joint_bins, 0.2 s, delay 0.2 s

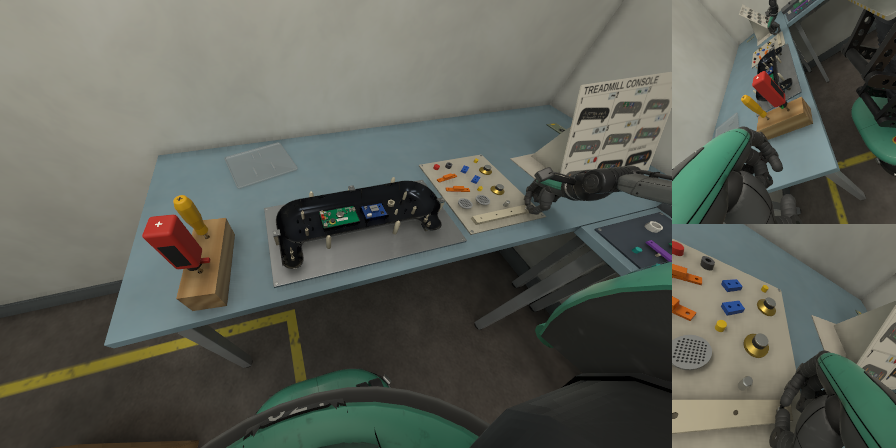R joints 35 88 -61 70 88 -25 17, 423 -682 13, 0 0 -100, 87 -49 0, 0, tips 17 35 106, 19 54 108, 7 44 70, -10 40 62, -21 40 56. L joints 43 109 -45 98 141 -78 -87, 342 460 223, -1 0 -100, -26 97 0, 16, tips 17 -25 107, 17 -68 108, 6 -43 74, -10 -41 66, -21 -39 59. Torso joints 273. Base. Head -15 47. Camera 117 -20 515, 59 -18 -79, -25 -97 2

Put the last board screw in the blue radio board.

131 139 132 138 130 120 130 1 128 128 128 128 128 128 128 128 126 128 128 127 128 128 127 128 128 128 128 128 128 128 41 128 128 128 128 128 128 128 128 128 128 128 128 128 128 128 128 128 128 128 128 128
